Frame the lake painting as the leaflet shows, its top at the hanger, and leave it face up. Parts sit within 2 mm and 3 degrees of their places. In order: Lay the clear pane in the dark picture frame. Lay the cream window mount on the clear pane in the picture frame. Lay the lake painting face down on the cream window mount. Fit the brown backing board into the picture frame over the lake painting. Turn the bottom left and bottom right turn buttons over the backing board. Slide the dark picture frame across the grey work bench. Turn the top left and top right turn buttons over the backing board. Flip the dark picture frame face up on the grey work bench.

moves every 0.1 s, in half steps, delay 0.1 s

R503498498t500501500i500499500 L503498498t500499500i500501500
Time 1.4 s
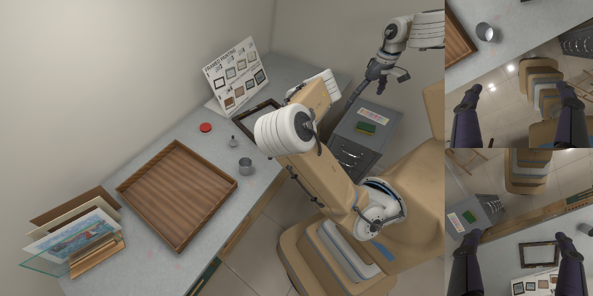C552 R617635405500600500410500457126t500426646i500574647e671570384 L547659369501600500590500543126t500575646i500426647e525580319

R505504504495498504500t500512500i500488500 L503498500505500496500t500488500i500512500
R509514516490494510500 L499498506512502493500
R517532532480490520500t500511499i500489499 L497498512525502484500t500489500i500511500
R524550549470486530500t500507499i500490499 L494498519538502474500t500493499i500510499
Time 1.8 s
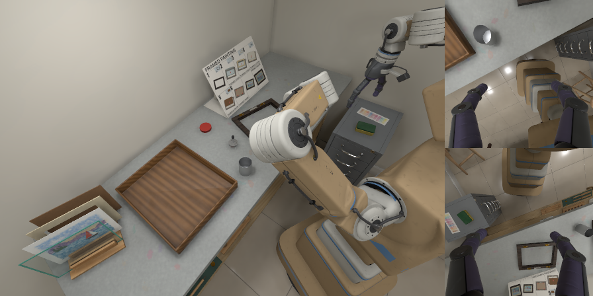C552 R617638407496600495411494455109t500437646i500563647e674571388 L547659370504600506590493542110t500564646i500437647e522582317

R531564565464486539500t500506500i500489500 L491494522546500468500t500494500i500511500
R535572571461490544500t500506500i500488500 L488490521548498464500t500495500i500511500
R542578576465496546500t500506500i500488500 L485486516547492460500t500494500i500512500
R544580577469502545500t500507500i500488500 L481482514545486457500t500493500i500512500
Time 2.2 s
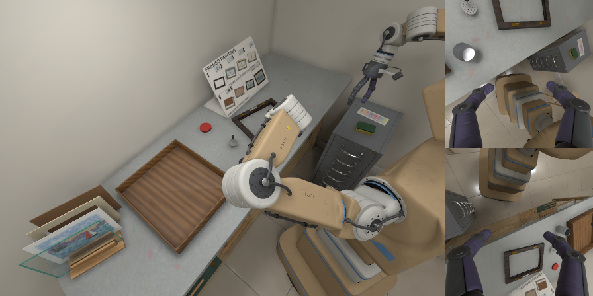C552 R622652420470589467422457454089t500444646i500550647e694586413 L545658376527588538584459535091t500556646i500449647e507597300

R548580574475510543500t500507500i500488500 L477478512541482455500t500492500i500512500
R550582575480516540500t500508500i500488500 L473476510538480454500t500492500i500512500
R555582574483520535500t500508500i500488500 L466474508537476453500t500492500i500512500
R556580568488522531500t500508500i500488500 L459472505534474452500t500492500i500512500
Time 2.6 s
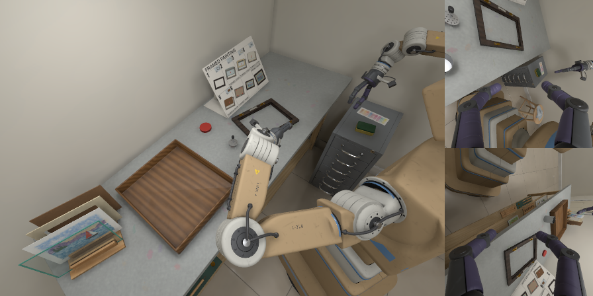C552 R631669437442569456437428470067t500453646i500537647e713610425 L539653380545560566560425528068t500547646i500463647e500621281

R558578561492526526500t500508500i500488500 L452474503530472453500t500492500i500512500
R563580561496528521500t500511500i500489500 L448474501527470453500t500489500i500512500e527574445
R566580558498530517500t500512500i500495500 L443476497526468451500t500488500i500512500e529570451
R567578553500530513500t500512500i500496500 L440478497525468449500t500488500i500505500e530564460
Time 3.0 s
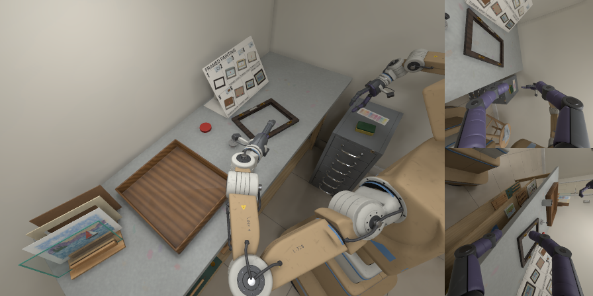C552 R643687451424554464447416485042t500464646i500524647e725627425 L529647381543527586525405518043t500536646i500476647e505639266

R570576547502530509500t500512500 L431482494522466449500t500488500i500505500e532562466
R572574546505530506500t500503499i500492498 L427484492520464450500t500488500
R569566539507530502500t500512496i500478492 L426488488519464451500t500496499i500509498
R563560531506526498500t500504499i500494498 L421492484517462452500t500488495i500522491
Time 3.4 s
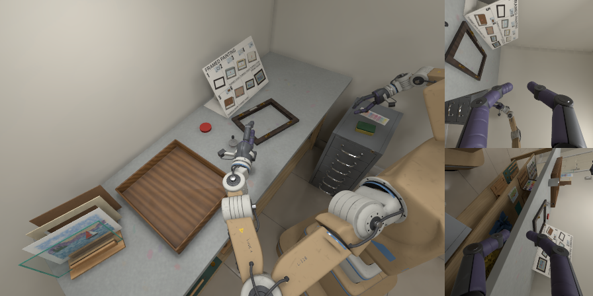C552 R658703462415550483450413495026t500476646i500518646e733639421 L513643380524500597485401504022t500521646i500482647e512652258

R555550524505522496500t500512497i500488495 L418496481515462454500t500495499i500506498e530548487
R550542520505518496500t500498502i500513504 L416500480514462452500t500498501i500494502e530550493
R539532516505516496500i500511504 L412504476515460449500
R526518511505510496500 L414510472513460453500
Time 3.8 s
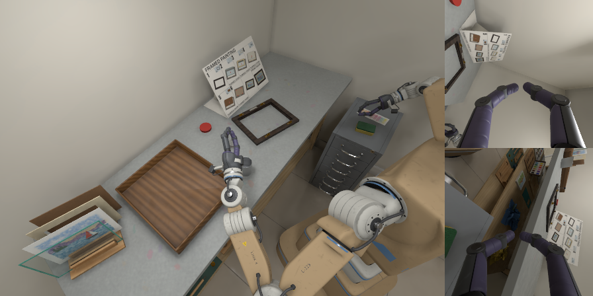C552 R670714468415552497448415500012t500483644i500512644e738645417 L494643376494485599453413484011t500516645i500489645e519663255

R514508502502506499500 L413514467513460453500e521534502
R507502500 L411516464511458452500e518534507
Ri500501500 L414520462510458453500e513528510
L415526459510456453500
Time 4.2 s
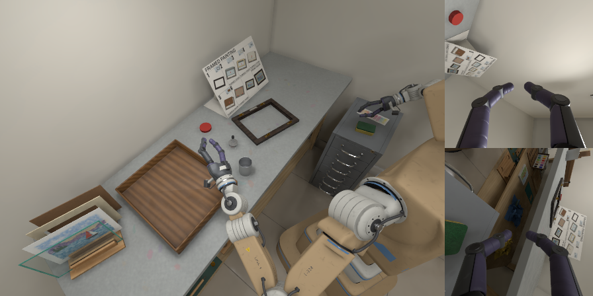C552 R672716469415553501447415501024t500479646i500520647e740647415 L471648368455486588433440457017t500517646i500483647e524671255

R499498498 L417530455509456456500
L419532451509456456500e490494507
L421536447508454454500e481482504
L425538443508454457500e472468503
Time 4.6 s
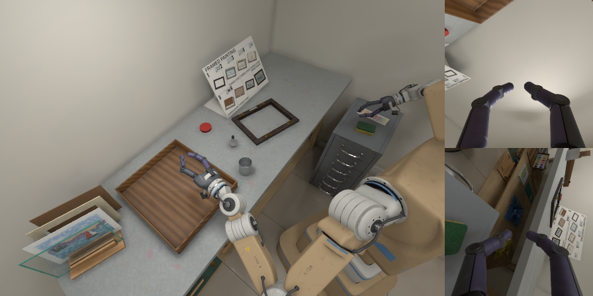C552 R672717469415553501447415501024t500479646i500520647e740647416 L453656357427500569435467431018t500517646i500483647e523671256

L429540441508454457500e463446500
L432544439508454457500e457428499
L438544437508454457500e455424506
L441544437508452457500e453430520
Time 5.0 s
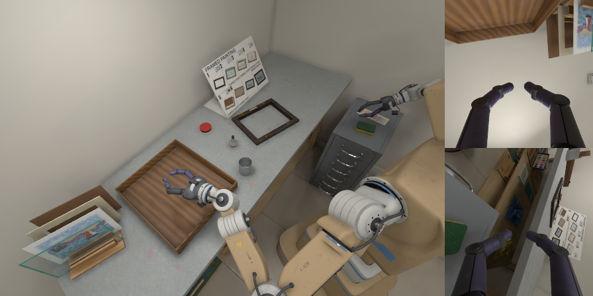C552 R672717469415553501447415501024t500479646i500520647e740647416 L439665345413520546452488413018t500517646i500483647e518662256

L445544433507450460500e453434535
L450544430507450460500e451428544
L455544426507450460500e449416555
L458542424507450460500e455412563
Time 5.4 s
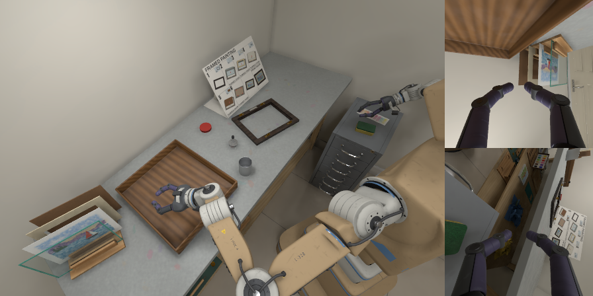C552 R672717469415553501447415501024t500479646i500520647e740647416 L428676330411543517484505401018t500517646i500483647e509649260

L465540429507452462500
L473534437505456466500
L482528446504460472500e475446561
L488522454505464476500e483462555
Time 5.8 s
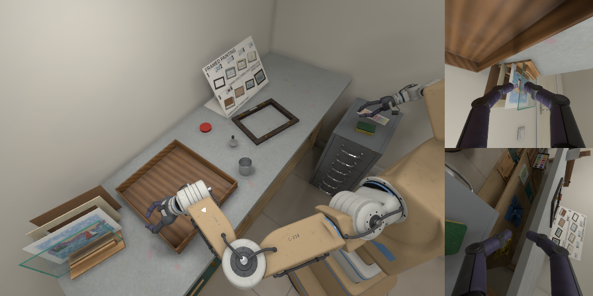C552 R672717469415553501447415501024t500479646i500520647e740646416 L421686315423564492519510402018t500517646i500483647e502634271

L492522456505466476500e486470555
L491522457505468476500e487478557
L491520457504470479500e489482558
L492520459506470481500
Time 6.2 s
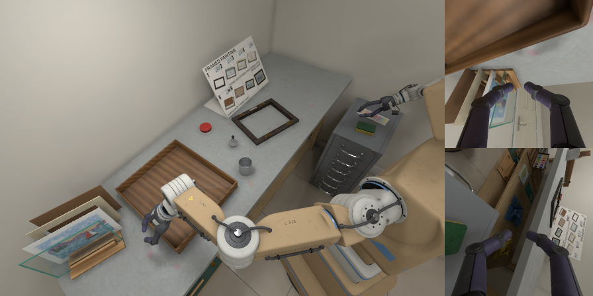C552 R672717469415553501447415501024t500479646i500520647e740646416 L419692305439576478544509410018t500517646i500483647e499629282

L493514468504474485500
L498508477503482490500
L499502486501490494500
hold
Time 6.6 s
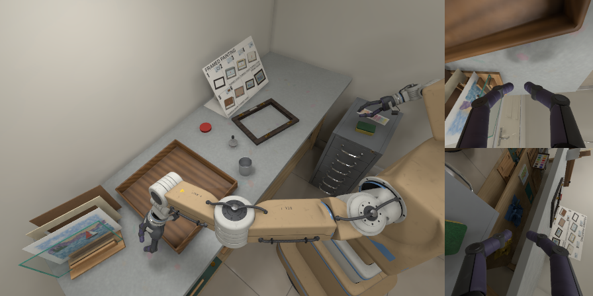C552 R672717469415553501447415501024t500479646i500520647e740647415 L418695299451582471558507419018t500517646i500483647e498627292

L502498496500500500500
hold
L502496499
hold
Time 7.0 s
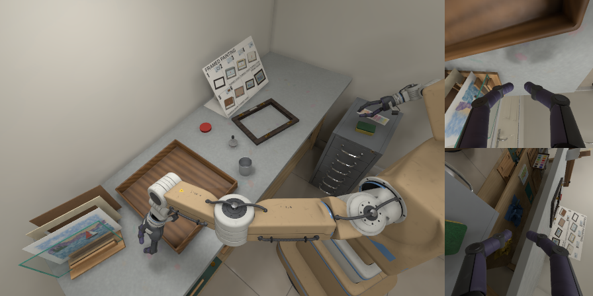C552 R672716469415553501447415501024t500479646i500520647e740646415 L418696298451582471559506419018t500517646i500483647e498627294

hold
hold
L503496498
R502496496 L505494496
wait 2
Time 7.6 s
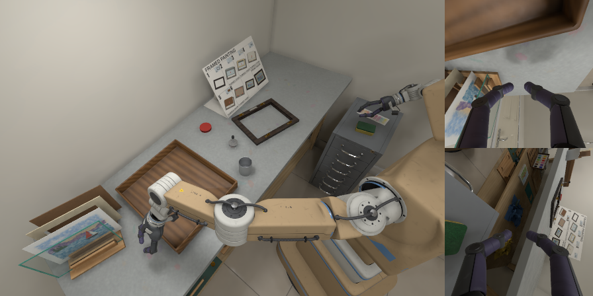C552 R672716469415553501447415501024t500479646i500520647e740646415 L418695298451582471559506419018t500517646i500483647e498627293

L504496499
hold
R502496499 L503496498
R502490499 L503490498
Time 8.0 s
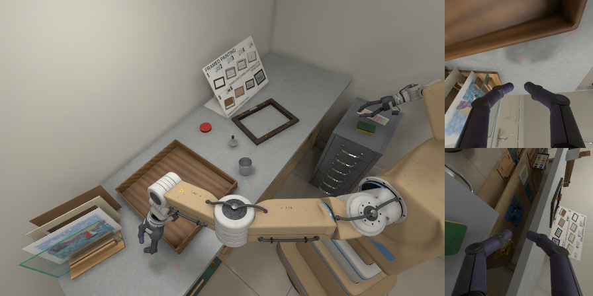C552 R672716469415553501447415501024t500479646i500520647e740646415 L418695298451582471559506419018t500517646i500483647e498627293

R502480499e496486501 L502480499e499492506
R502468499e494476499 L502468499e501482504
R502456499e494470499 L503456498e500472503
R502448499502500499500e499466498 L503446498e500466503
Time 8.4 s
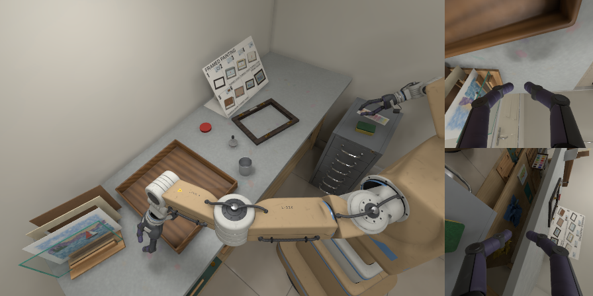C552 R672712469415553502447415501024t500479646i500520647e740643415 L418691298451582471559506419018t500517646i500483647e498625293

R502448499e497464500 L503448498e501464504
R500452497e494464502 L502452499e500462507
R500456497e492464503 L502454499e500462507
R502454499e492462503 L502452499e501462504
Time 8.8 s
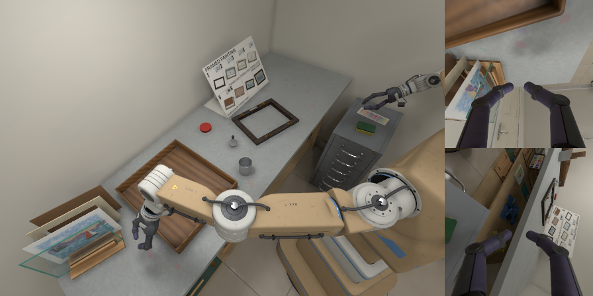C552 R672702469415553502447415501024t500479646i500520647e740635414 L418681298451582471559506419018t500517646i500483647e498617293

R502454499e492462503 L503452498e501460504
R500456497e492464503 L503456498e501462504
R502456499e491464504 L504456499e500462507
R502454499e492462503 L503454498e500460507
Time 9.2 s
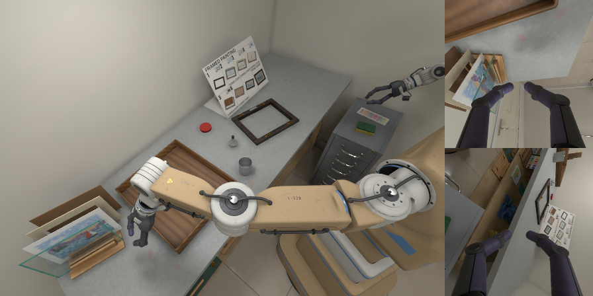C552 R672692469415553502447415501024t500479646i500520647e740627414 L418671298451582471559506419018t500517646i500483647e498608292

R502456499e492462503 L502454499e501462504
R500456497e492462503 L502454499e501464504
R502456496e491464504 L503456498e501462504
R502456499e491464504 L503456498e501462504
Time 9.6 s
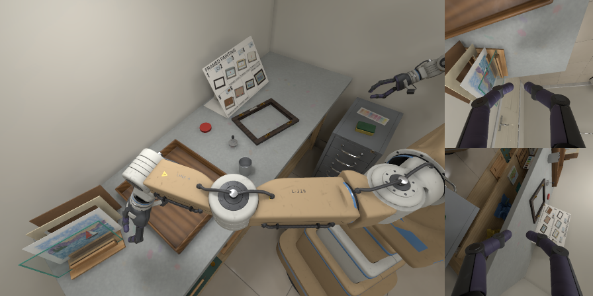C552 R672683469415553502447415501024t500479646i500520647e739618414 L418662298451582471559506419018t500517646i500483647e498600292

R502462499e489466506 L503460500e501466504
R500472497e485472506 L504470499e501474504
R500484497e486486505 L503482498e500488507
hold
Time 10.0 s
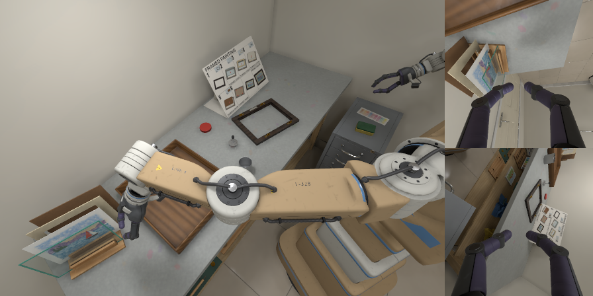C552 R672676469415553502447415501024t500479646i500520647e738611414 L418654298451582471559506419018t500517646i500483647e498593292

hold
hold
hold
R503496498
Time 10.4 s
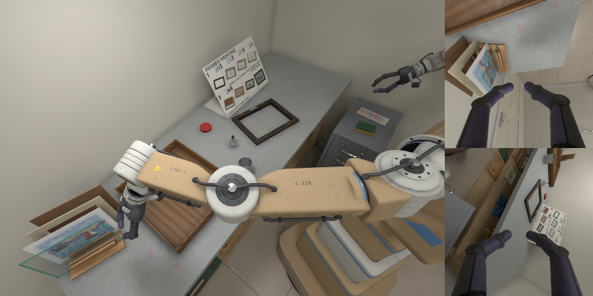C552 R672675469415553502447415501024t500479646i500520647e737611414 L418654298451582471559506419018t500517646i500483647e498592292

B501504499
B502513498
B504526496
R494494495500500500500 B507538494
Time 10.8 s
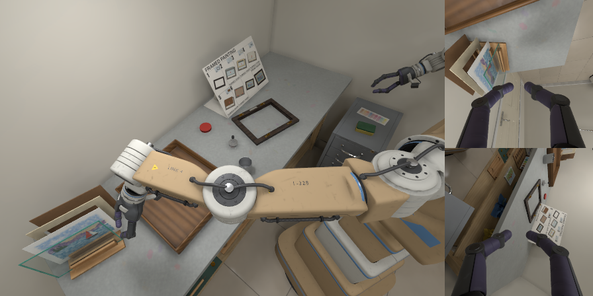C552 R670676468415553502447415501024t500479646i500520647e735611413 L415653298451582471558507419018t500517646i500483647e496592291

B509548492
B510556491
B511560490
B511562490
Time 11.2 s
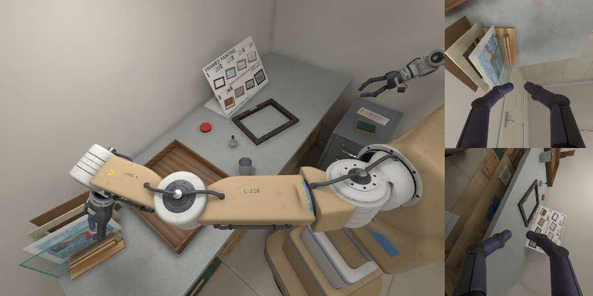C552 R652675461415553504447415502024t500479646i500520647e718611406 L393654298450582472556506418018t500517646i500483647e476593290

B510561491
L503498498 B510555492
B509547492
B506536494
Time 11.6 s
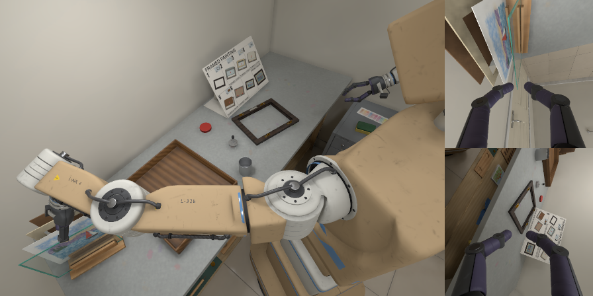C552 R631675454416553507447415504024t500479646i500520647e696611397 L368655298450583474554506416018t500517646i500483647e451592287

B504524496
hold
hold
hold
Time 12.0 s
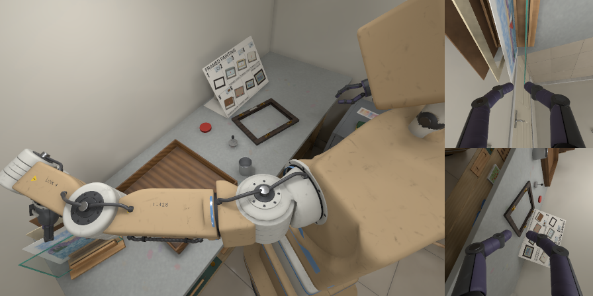C552 R624675452416553507447415504024t500479646i500520647e686611393 L360654299450582474553506416018t500517646i500483647e440592286

hold
hold
hold
hold
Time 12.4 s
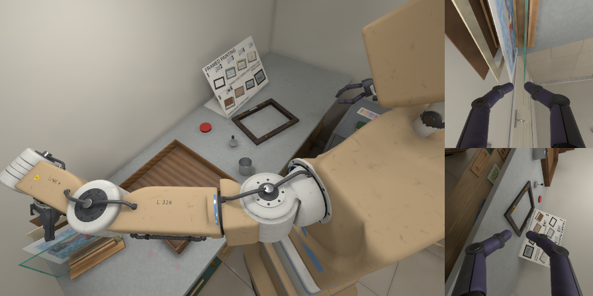C552 R625675452415553507447415504024t500479646i500520647e686611393 L360654299450582474553506416018t500517646i500483647e440593287

hold
L504508495t500503500i500497500
L503524490
L504538485
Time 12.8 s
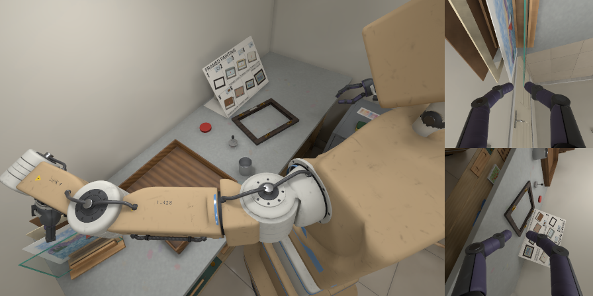C552 R625675452415553507447415504024t500479646i500520647e686611393 L360656298449582474553506416020t500519646i500482647e440593287

L504546485
L504540489502498499500
L505530494
L505522496
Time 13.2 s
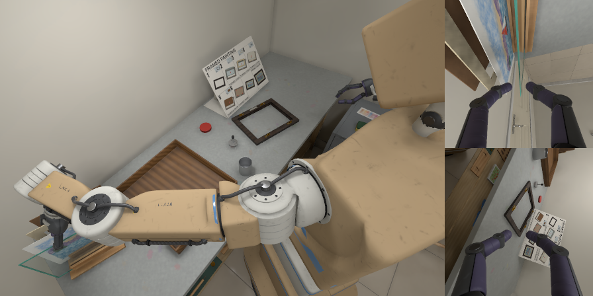C552 R625675452415553507447415504024t500479646i500520647e686611393 L360665296450583474554506416023t500520646i500480647e440597285

L503520498
L503520498
L503520498
L502516499
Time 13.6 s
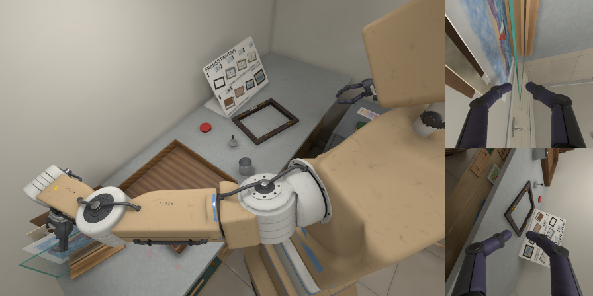C552 R625675452415553507447415504024t500479646i500520647e686611393 L361671295450583474554506416023t500520646i500480647e440599286

L502510499
hold
L503498500
hold
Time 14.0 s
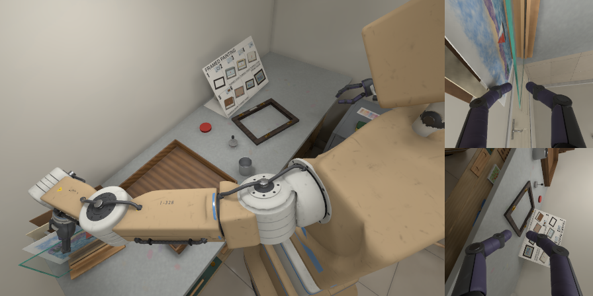C552 R625675452415553507447415504024t500479646i500520647e686611393 L360673295450583474554506416023t500520646i500480647e440600287

hold
L503496498t500495500i500505500
hold
Lt500495500i500505500
Lt500495500i500506500
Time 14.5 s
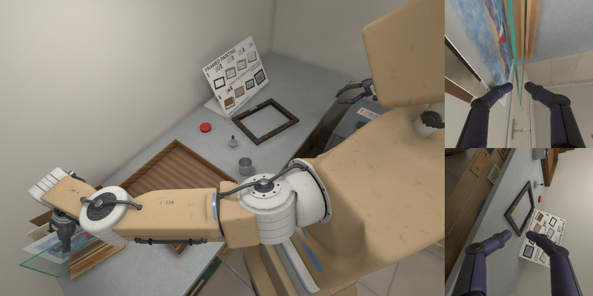C552 R625675452415553507447415504024t500479646i500520647e686611393 L360673296450583474554506416017t500517646i500483647e440600287

Lt500495500i500505500
Lt500495500i500506500
Lt500495500i500506500
Lt500495500i500506500
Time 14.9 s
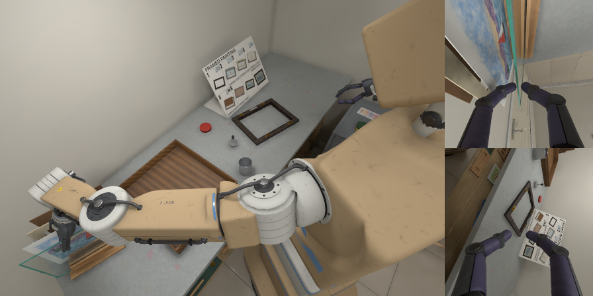C552 R625675452415553507447415504024t500479646i500520647e686611393 L360673296450583474554506416006t500511646i500489647e440601287

R498498497 L503494498t500495500i500505500
R486498488501496502500 L502484499t500495498i500509496
R469500478501492504500 L501470502t500484491i500525485
R445502463500488507500 L501450502497500500500t500474483i500538471
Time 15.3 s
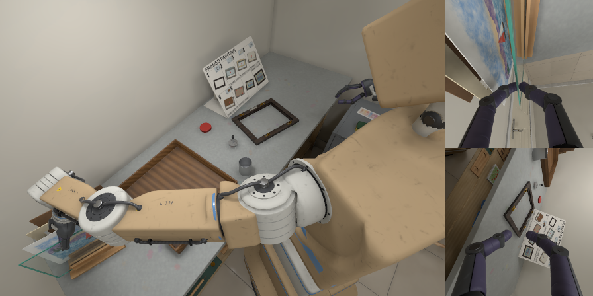C552 R622675451415552506448415503024t500479646i500520647e686612393 L360671296450583474554506416000t500508646i500493647e440599287

R422504448500484510500 L504432502t500472481i500540468
R410504440500482513500 L516422505499504496500t500472481i500541468
R410504440498482514500 L528424507501506494500
R433500453498486511500 L531448505504508495500t500473482
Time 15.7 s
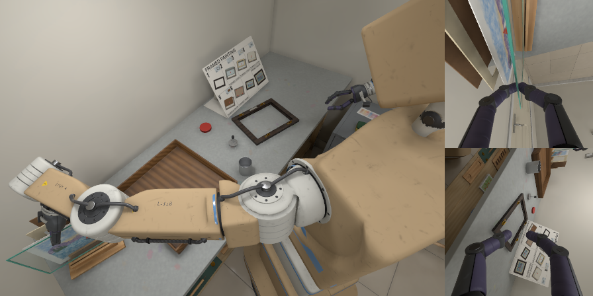C552 R608676442412547497453412498024t500479646i500520647e685616393 L361659297451583474553505416000t500506645i500494646e440595285

R459498468500492507500 L533476501506508495500
R473498477500494507500 L532488499509510496500
R476500478499494506500 L530488497509510496500
R476498481499496506500 L530488497511508494500
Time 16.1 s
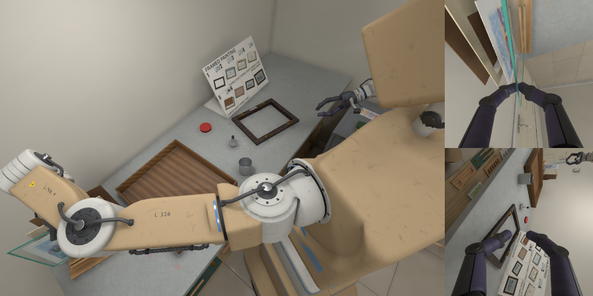C552 R596677434409541490459409495024t500479646i500520647e682620393 L367653298452586481548507412000t500506645i500494646e440592277

R474498479501496504500 L530486497512510496500e506490461
R477500480500494503500 L532492496511510494500e509490458
R480498483500496503500 L533504498510508493500e508498467
R482498486499498506500 L527504500508506494500
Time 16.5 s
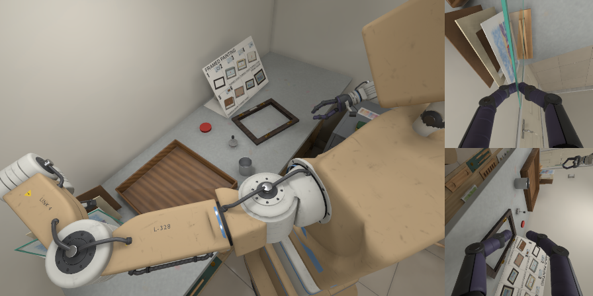C552 R590677429409538486462408494024t500479646i500520647e680621393 L373651298454588491542513410000t500506645i500494646e442590268

R485498486499498506500 L520492497508506497500
R486496485500496503500 L520486497509508498500
R486496485500496503500 L520490497509508498500
R485498486 L522492496508506497500
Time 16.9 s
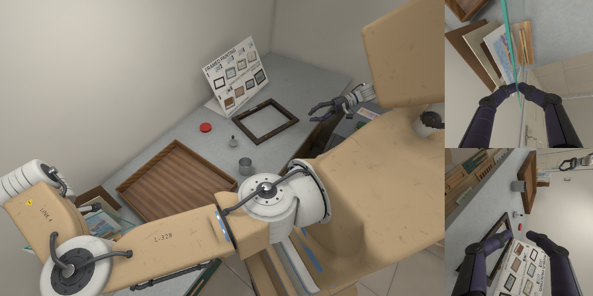C552 R586677426408536484465407494024t500479646i500520647e679623393 L378651298456590498537517409000t500506645i500494646e444590261

R485498486500498503500 L520494497508506497500
R485498486500496503500 L522494499508506497500
R485496486501496504500 L523494498508506497500
R485496486501498504500 L523494498508508497500e512486479
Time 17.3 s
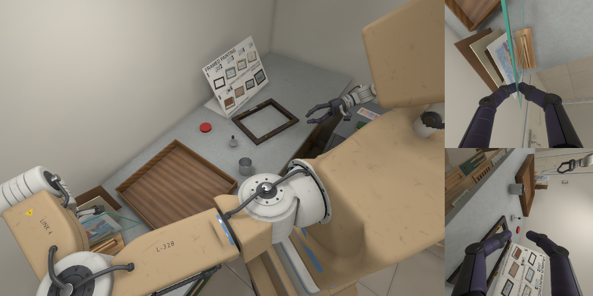C552 R583677423408534481467406494024t500479646i500520647e677625393 L382651298457590505534521408000t500506645i500494646e446589256

R481498482499496506500 L528492497509510496500e516482471
R453496460497492510500 L556490495521520492500e536476441
R426494438496488515500 L588486497533530488500e562476409
R414492424496486518500 L602486499538536484500e569490411
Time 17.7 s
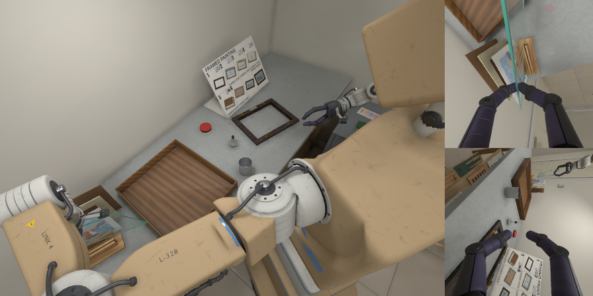C552 R576676418407529477472404493024t500479646i500520647e674627393 L389650298461591517526529408000t500506645i500494646e451585247

R411490424496488521500 L602488504541538482500e565510427
R411488424496488521500 L602490509541540482500
R412484421494488522500 L601490512541540482500
R416484423493490520500 L594494520540540480500
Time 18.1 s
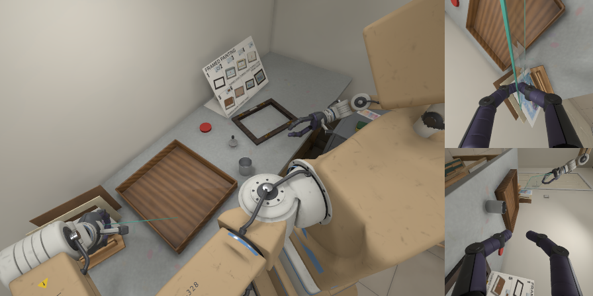C552 R557674402407515467486401494024t500479646i500520647e664636392 L411648300480584550507552415000t500506645i500494646e466586230

R417482422494490522500 L593496528538542481500
R422480426494492522500 L589500539536542481500
R430480433493494520500 L581504549534542482500
R440482443492496516500 L569508566530544483500
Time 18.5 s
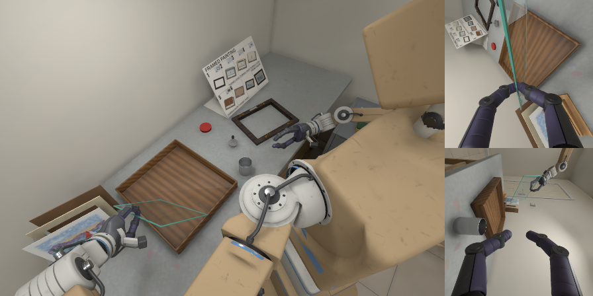C552 R539670385408498460502400499024t500479646i500520647e650644388 L430647307508569572492573432000t500506645i500494646e472591225

R454484452494496512500 L553514578522540486500
R467486465496498511500 L537520590514534492500
R480490477498498507500 L523522598508528497500
L514520602504518502500
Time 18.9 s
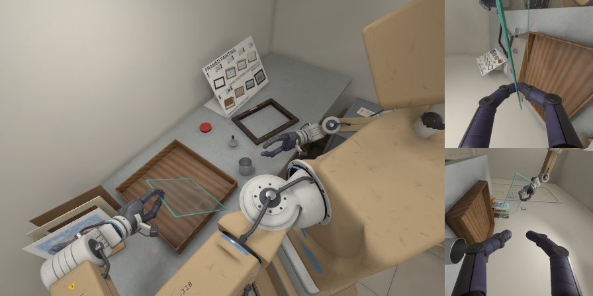C552 R527667375410487458513401504024t500479646i500520647e640648383 L442651324536554576483584449000t500506645i500494646e461595234

R502498496 L511516599503508508500
L526506585511502512500e473514540
L549496569523502510500e495518514
L572494543535504497500
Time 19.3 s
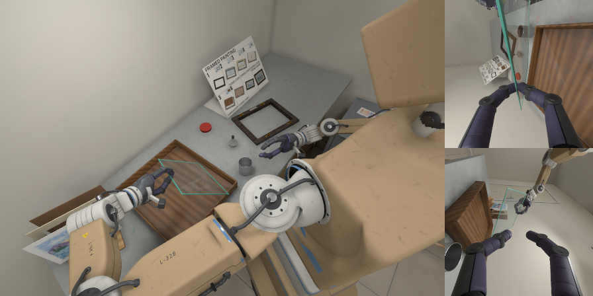C552 R526667373411486457514401505024t500479646i500520647e639649383 L446655345541552575474585454000t500506645i500494646e451597248

L584500522540508483500e496508508
L574504510537510475500e485498526
L558508501529510476500e471492554
L548510501525508477500
